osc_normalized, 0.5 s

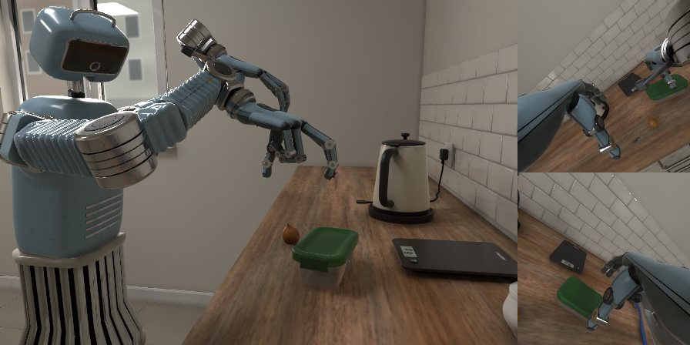R 598 -90 199, 5 0 -100, 97 -25 5, 108, tips 16 24 126, 26 154 127, 6 154 127, -9 64 71, -21 61 62. L 475 118 317, 0 0 -100, -100 0 0, 108, tips 16 -23 126, 25 -155 127, 6 -155 127, -11 -156 122, -28 -156 103. Camera 672 -820 322, -20 96 -17, 98 20 -2

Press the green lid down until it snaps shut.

done
